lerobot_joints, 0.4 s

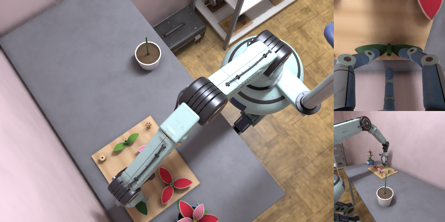R joints -7 48 67 -1 57 -52, 613 73 893, 0 0 -100, 52 85 1, 43, tips 0 -30 147, 26 15 146, -25 14 146. Torso joints 277. Base. Camera 550 203 2160, -17 -23 -96, -79 61 0
{"j1.pos": -6.6, "j2.pos": 48.1, "j3.pos": 67.4, "j4.pos": -0.9, "j5.pos": 56.6, "j6.pos": -51.6, "grip.pos": 30, "thumb_x.pos": 0.0, "thumb_y.pos": -29.7, "thumb_z.pos": 146.5, "index_x.pos": 25.5, "index_y.pos": 14.5, "index_z.pos": 146.4, "middle_x.pos": -25.4, "middle_y.pos": 14.4, "middle_z.pos": 146.2, "t1.pos": 277.0, "forward.pos": 0.0, "left.pos": 0.0, "turn_left.pos": 0.0}

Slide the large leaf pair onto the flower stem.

{"j1.pos": -6.4, "j2.pos": 50.3, "j3.pos": 67.1, "j4.pos": -0.9, "j5.pos": 54.6, "j6.pos": -51.7, "grip.pos": 7, "thumb_x.pos": 0.0, "thumb_y.pos": -11.3, "thumb_z.pos": 146.8, "index_x.pos": 9.6, "index_y.pos": 5.0, "index_z.pos": 146.8, "middle_x.pos": -9.5, "middle_y.pos": 5.4, "middle_z.pos": 146.5, "t1.pos": 277.0, "forward.pos": 0.0, "left.pos": 0.0, "turn_left.pos": 0.0}
